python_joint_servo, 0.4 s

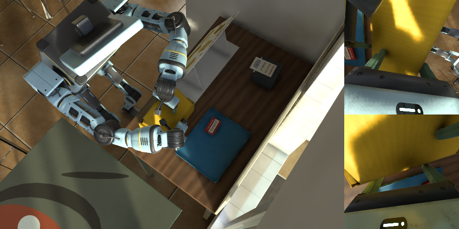R joints 109 3 -53 44 84 -103 -146, 617 -24 899, -26 40 -88, -3 91 42, 104. L joints 140 11 -97 78 -65 92 -22, 517 15 987, -11 -1 -99, -99 -2 11, 83. Torso joints 346. Base. Camera 956 -380 2269, -28 27 -92, 79 61 -6
right.servo_j([1.899, 0.058, -0.933, 0.770, 1.469, -1.798, -2.543])
right.gripper.move(0.104)
left.servo_j([2.448, 0.190, -1.698, 1.366, -1.139, 1.614, -0.387])
left.gripper.move(0.083)
torso.move(0.346)
base.move(0.000, 0.000, 0.000)

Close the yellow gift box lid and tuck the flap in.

right.servo_j([1.903, 0.056, -0.933, 0.769, 1.472, -1.805, -2.547])
left.servo_j([2.499, 0.243, -1.760, 1.586, -1.277, 1.448, -0.241])
left.gripper.move(0.082)
torso.move(0.345)
